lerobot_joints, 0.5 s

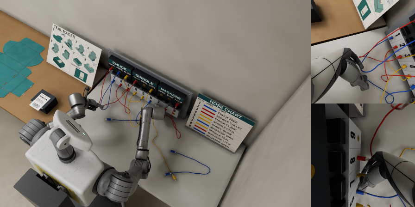R joints 31 0 -16 85 13 -81 148, 744 -51 73, 61 68 -40, -5 -47 -88, 0, tips 18 38 122, 19 61 123, 7 49 68, -11 47 61. L joints 4 28 -19 138 22 -98 140, 513 220 131, 48 -69 -55, -19 -68 70, 12, tips 16 -31 122, 18 -71 123, 7 -47 80, -11 -44 71. Torso joints 775. Base. Camera -201 -482 1715, 49 23 -84, 53 -84 8
{"right_j1.pos": 31.3, "right_j2.pos": 0.2, "right_j3.pos": -15.6, "right_j4.pos": 84.9, "right_j5.pos": 12.8, "right_j6.pos": -81.0, "right_j7.pos": 148.4, "right_grip.pos": 0, "right_thumb_x.pos": 17.7, "right_thumb_y.pos": 38.2, "right_thumb_z.pos": 121.6, "right_index_x.pos": 19.0, "right_index_y.pos": 60.8, "right_index_z.pos": 123.2, "right_middle_x.pos": 7.1, "right_middle_y.pos": 48.5, "right_middle_z.pos": 68.1, "right_ring_x.pos": -10.7, "right_ring_y.pos": 46.7, "right_ring_z.pos": 60.6, "left_j1.pos": 4.0, "left_j2.pos": 28.3, "left_j3.pos": -18.9, "left_j4.pos": 138.0, "left_j5.pos": 21.6, "left_j6.pos": -98.4, "left_j7.pos": 139.6, "left_grip.pos": 11, "left_thumb_x.pos": 16.4, "left_thumb_y.pos": -30.9, "left_thumb_z.pos": 122.1, "left_index_x.pos": 18.2, "left_index_y.pos": -70.6, "left_index_z.pos": 123.3, "left_middle_x.pos": 7.0, "left_middle_y.pos": -47.2, "left_middle_z.pos": 79.8, "left_ring_x.pos": -10.6, "left_ring_y.pos": -43.5, "left_ring_z.pos": 71.1, "t1.pos": 774.8, "forward.pos": 0.0, "left.pos": 0.0, "turn_left.pos": 0.0}

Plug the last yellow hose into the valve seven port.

{"right_j1.pos": 34.0, "right_j2.pos": 0.6, "right_j3.pos": -15.0, "right_j4.pos": 80.5, "right_j5.pos": 14.1, "right_j6.pos": -79.1, "right_j7.pos": 147.4, "right_grip.pos": 0, "right_thumb_x.pos": 20.7, "right_thumb_y.pos": 68.1, "right_thumb_z.pos": 106.5, "right_index_x.pos": 25.9, "right_index_y.pos": 33.3, "right_index_z.pos": 103.6, "right_middle_x.pos": 7.1, "right_middle_y.pos": 48.4, "right_middle_z.pos": 67.6, "right_ring_x.pos": -10.7, "right_ring_y.pos": 46.5, "right_ring_z.pos": 60.1, "left_j1.pos": 4.3, "left_j2.pos": 28.2, "left_j3.pos": -18.9, "left_j4.pos": 137.5, "left_j5.pos": 21.8, "left_j6.pos": -98.3, "left_j7.pos": 139.6, "left_grip.pos": 11, "left_thumb_x.pos": 16.1, "left_thumb_y.pos": -30.6, "left_thumb_z.pos": 122.0, "left_index_x.pos": 17.5, "left_index_y.pos": -70.7, "left_index_z.pos": 123.7, "left_middle_x.pos": 7.0, "left_middle_y.pos": -47.3, "left_middle_z.pos": 80.0, "left_ring_x.pos": -10.7, "left_ring_y.pos": -43.9, "left_ring_z.pos": 71.4, "t1.pos": 774.8, "forward.pos": -0.1, "left.pos": 0.0, "turn_left.pos": 0.0}
